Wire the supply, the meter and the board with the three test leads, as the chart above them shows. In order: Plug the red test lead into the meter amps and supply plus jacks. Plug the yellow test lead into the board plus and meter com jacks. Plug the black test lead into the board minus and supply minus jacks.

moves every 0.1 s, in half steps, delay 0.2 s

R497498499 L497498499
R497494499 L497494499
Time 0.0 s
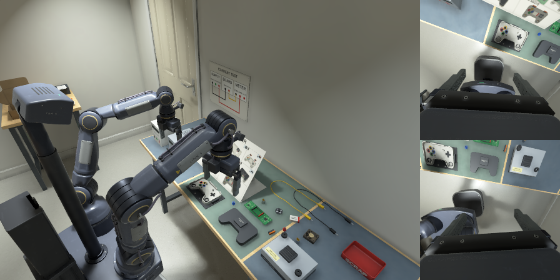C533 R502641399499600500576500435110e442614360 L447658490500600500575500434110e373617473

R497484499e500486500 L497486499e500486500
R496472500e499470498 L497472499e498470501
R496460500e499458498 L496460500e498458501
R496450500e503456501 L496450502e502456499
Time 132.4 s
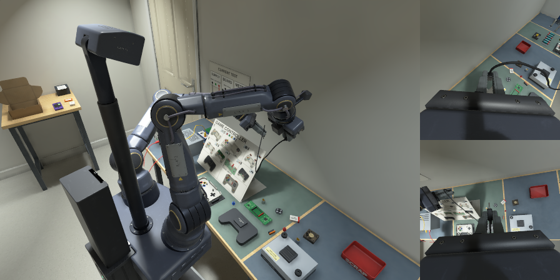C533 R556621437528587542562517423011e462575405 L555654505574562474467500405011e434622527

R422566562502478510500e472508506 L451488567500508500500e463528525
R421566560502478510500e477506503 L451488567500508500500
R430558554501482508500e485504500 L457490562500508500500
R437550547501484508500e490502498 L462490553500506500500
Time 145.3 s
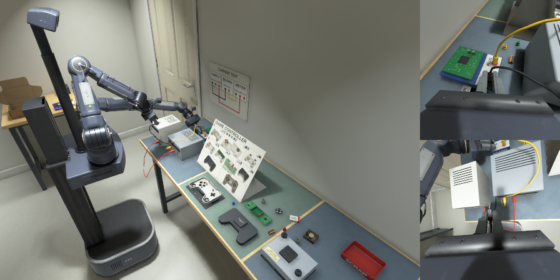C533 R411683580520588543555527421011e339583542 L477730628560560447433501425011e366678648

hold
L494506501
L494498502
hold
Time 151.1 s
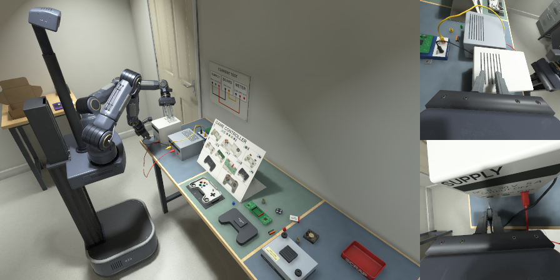C533 R384731612520588543555527421011e390607562 L422699634521568430413481455023e331654673

R498498496 L500506496
L499506498
hold
L499506498
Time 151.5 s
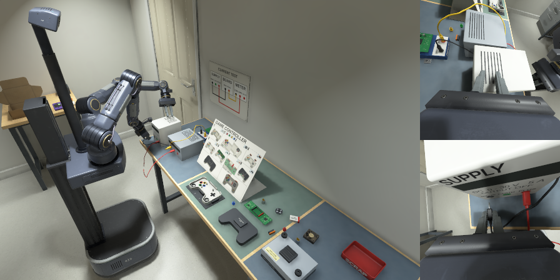C533 R384731612520588543555527421011e390607562 L422700634522568430413481455022e331655673

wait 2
R502500499
R506500498502498499500
R507498497
R508496499
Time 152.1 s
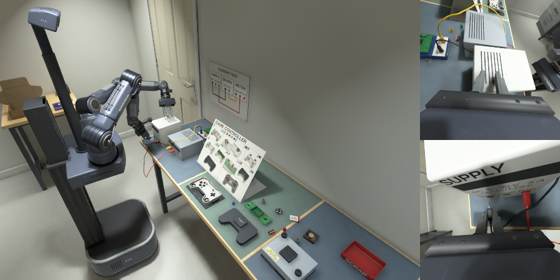C533 R384731612520588544556527421011e391607562 L422700634522568430413482455022e331655673

R508498499
R507500501
R505502502
R503502503
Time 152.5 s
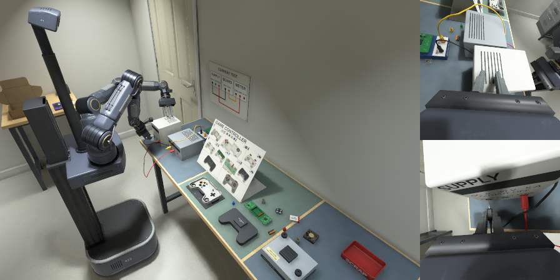C533 R386731613520588544556527422011e392607562 L422700634522568430413482455022e331655673

R505502502
R505502502
R504504500
R503504501
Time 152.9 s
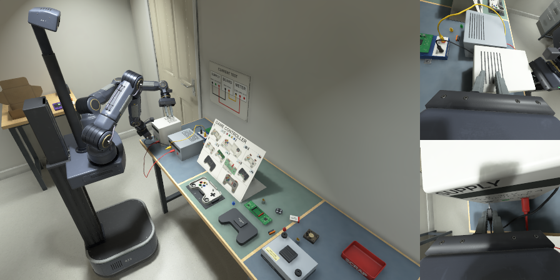C533 R387732614520588544556527422011e392608562 L422700634522568430413482455022e331655673

R505502502
R499498498 L499498498500500500500
hold
hold
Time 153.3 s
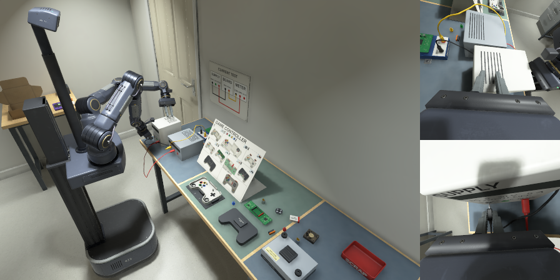C533 R387732614519588544556527422011e392609562 L422700634522567430413482455023e331655673

hold
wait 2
L498510496
L498518496
L498520496
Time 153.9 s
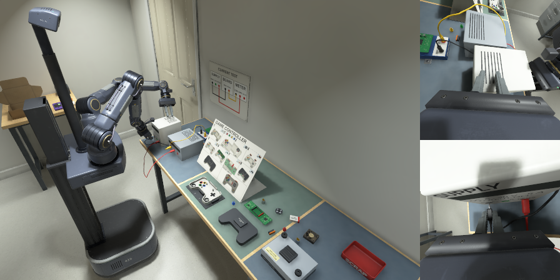C533 R387732614520588544556527422011e392608562 L422700635522567430413482455022e331655673

hold
hold
hold
hold
R502498499
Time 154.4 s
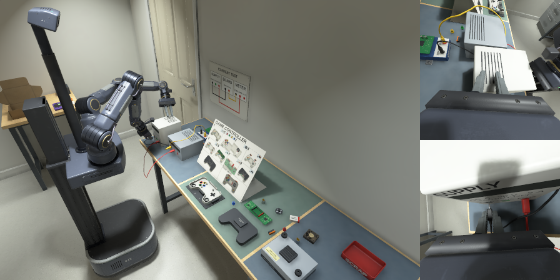C533 R387732614520588544556527422011e392609562 L422700635523567429412483455022e331656673

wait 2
R502498499
R505498502
R511498504
R515498509
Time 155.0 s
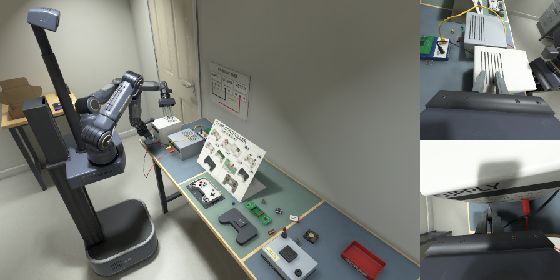C533 R387732614519588544556527422011e392608562 L422700635524567429412483455022e331656673

R517500510
R515500509
R517500510
R521500513
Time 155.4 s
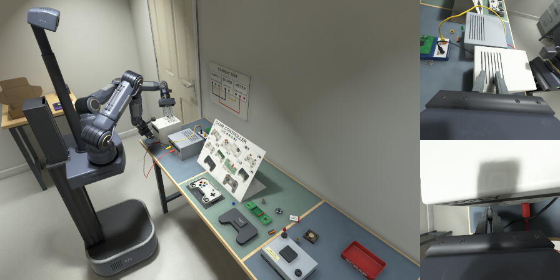C533 R389732615519588544556527422011e392608562 L422700635524567429412483455022e331656673

R523500514
R523498512
R526498515
R529498518
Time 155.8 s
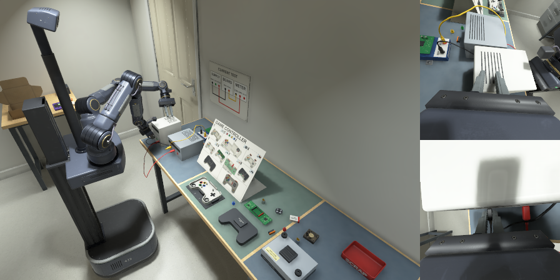C533 R390732616518588543556527422011e391608562 L422700634524567429412484455023e331656673

hold
R532498519502502495500
hold
hold
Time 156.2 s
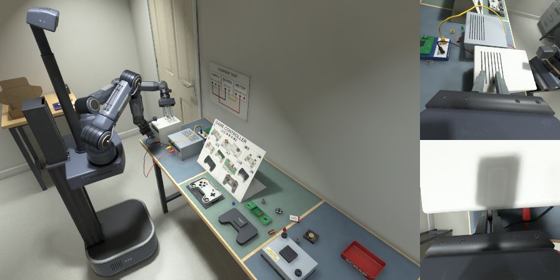C533 R390732616516589542556527421011e390607563 L422700634524567430412484455023e331656673

hold
R525498513
R517498508
hold
R517498508505502496500
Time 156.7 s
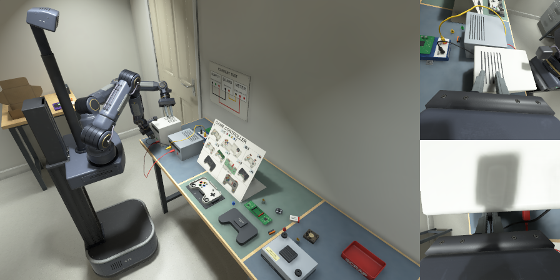C533 R390732616517589542556527421011e390607563 L422700635524567429412484455022e331656673

hold
hold
R508498503
R502498499
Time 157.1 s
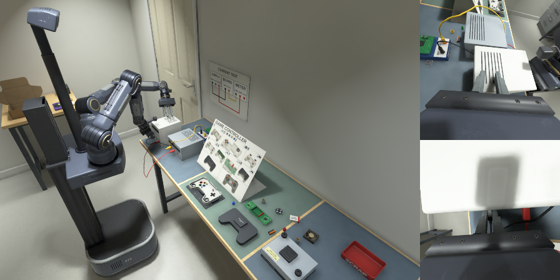C533 R390732616517589543556527421011e391607562 L422700635524567429412483455022e331656673

R501498497
hold
hold
R500498496
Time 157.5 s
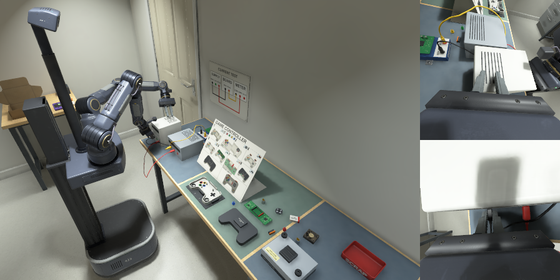C533 R390732616518588543556527421011e391608562 L422700635524567429412483455022e331656673

R498498494
hold
hold
R499498498
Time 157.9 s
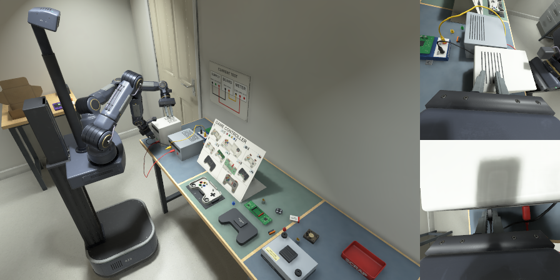C533 R390732616519588544556527421011e392608562 L422700635523567429412483455022e331656673

hold
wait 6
R499500498500500500512
hold
hold
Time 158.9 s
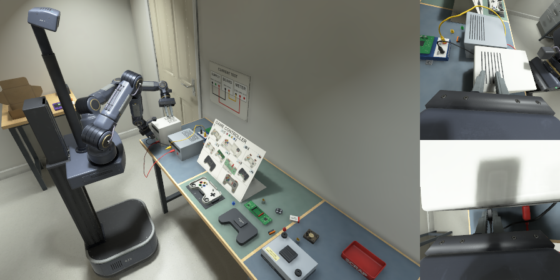C533 R390732616519588543555527421011e391608562 L422700635523567429412483455022e330656673

hold
hold
hold
R501498497
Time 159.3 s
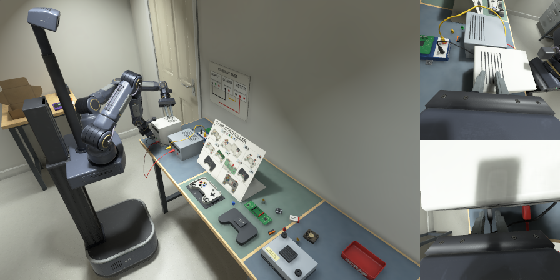C533 R390732616519588543556527421023e391608563 L422700635524567429412483455022e331656673

R498494494 L498516494
R495488489 L498508494
R492476482 L499494492
R491460475 L499478492
R494438466 L499462492
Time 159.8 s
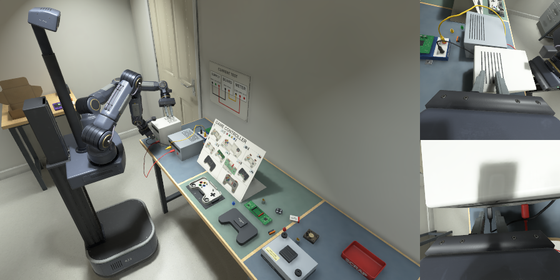C533 R389730614519588543556527421023e390605561 L422700634523567430413482455023e331655673

R499418457 L499456494
R503404451 L499456494
R507402447 L498460496
R512416451 L495468498
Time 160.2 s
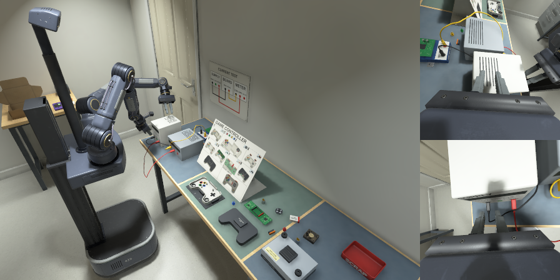C533 R389713606519588544556527421023e382590548 L422692633522568430413482455023e331650673

R516428461 L492472497
R519436463e382472468 L490474498
R530428454e413476450 L484468498
R546420441e442476436 L475462498
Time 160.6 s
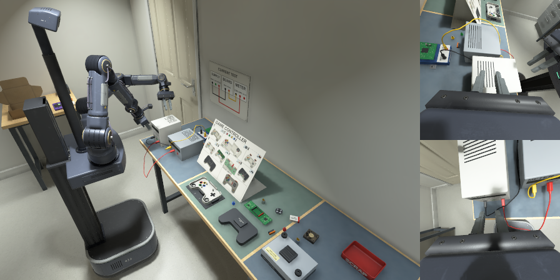C533 R393695596519588544556527422023e358579536 L420685634522568430413482455023e330646673

R556416434e458480429 L470458496
R557416431499500498540e472484429 L466458497500500500540
R560416433499500498540 L464458498500500500540e468482503
R561416434499502498540 L464458498500500500540e470482502
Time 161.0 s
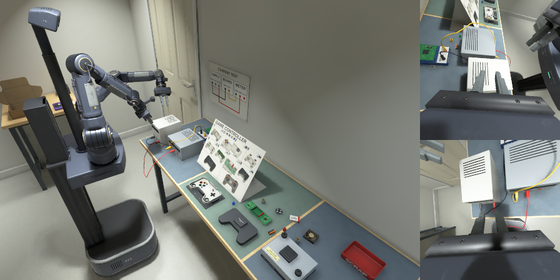C533 R403679584518588544556528422023e348574520 L415677633522568430413482455023e324641673

R563414434499502498540 L466458497500500500540e470478500
R559416435499500498540 L466458497500500500540e471478499
R556422439500500500531 L468460496500500500529
R552430443 L471464497
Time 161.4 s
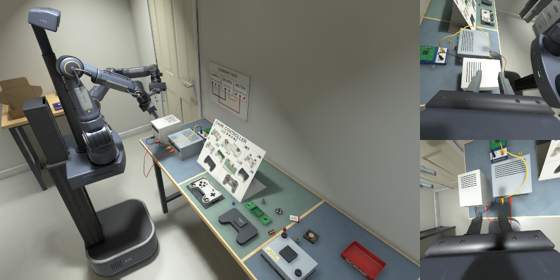C533 R415661571519588544556528422050e346573507 L408668634522568430413482455051e317636674

R537448460 L480474498
R522468475 L488484498
R509486490
L497498499
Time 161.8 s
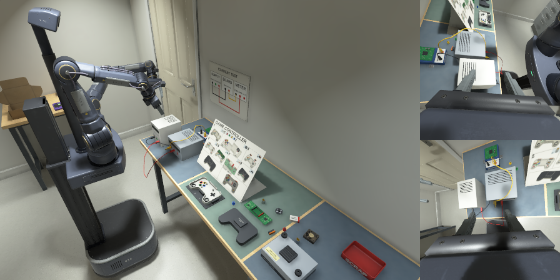C533 R423650562518588544555528422066e347573502 L403663634522568430413482455066e313633673

hold
hold
hold
hold
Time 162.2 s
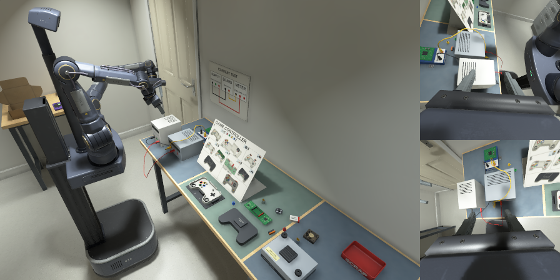C533 R423650562519588544555528421066e347573502 L403663634522568430413482455066e313633673

hold
hold
hold
hold
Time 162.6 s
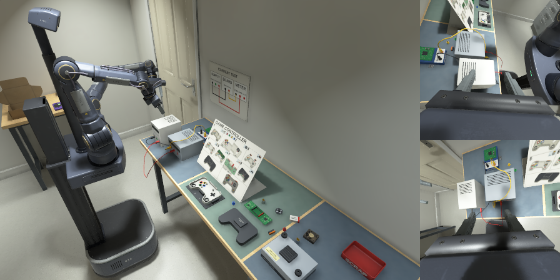C533 R423650562519588544555527421066e347573502 L403663634522568430413482455066e313633673

done
